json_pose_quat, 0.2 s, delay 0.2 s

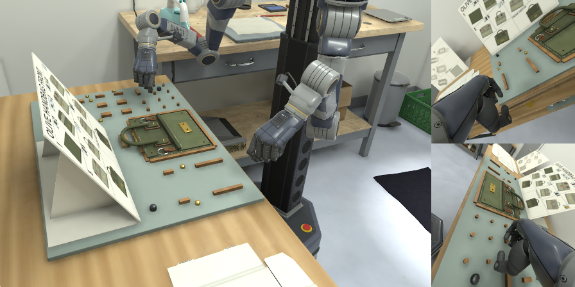R 361 -286 44, 2 0 -100, 67 74 1, 16, tips 17 25 106, 17 68 108, 6 43 73, -10 40 66, -21 39 59. L 418 271 75, 0 0 -100, -97 26 0, 10, tips 18 -29 107, 17 -65 108, 7 -43 74, -10 -40 66, -21 -39 60. Base. Camera 1077 735 640, -60 -58 -55, -72 70 4
{"right": {"position": [0.361, -0.286, 0.044], "rotation": [0.007, 0.358, 0.934, 0.003], "gripper": 0.016, "thumb": [0.017, 0.025, 0.106], "index": [0.017, 0.068, 0.108], "middle": [0.006, 0.043, 0.073], "ring": [-0.010, 0.040, 0.066], "little": [-0.021, 0.039, 0.059]}, "left": {"position": [0.418, 0.271, 0.075], "rotation": [0.001, 0.609, -0.793, 0.002], "gripper": 0.010, "thumb": [0.018, -0.029, 0.107], "index": [0.017, -0.065, 0.108], "middle": [0.007, -0.043, 0.074], "ring": [-0.010, -0.040, 0.066], "little": [-0.021, -0.039, 0.060]}, "base": [0.000, 0.000, 0.000]}

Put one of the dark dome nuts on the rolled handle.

{"right": {"position": [0.309, -0.334, 0.034], "rotation": [0.000, 0.305, 0.952, 0.002], "gripper": 0.014, "thumb": [0.017, 0.026, 0.106], "middle": [0.006, 0.043, 0.074]}}
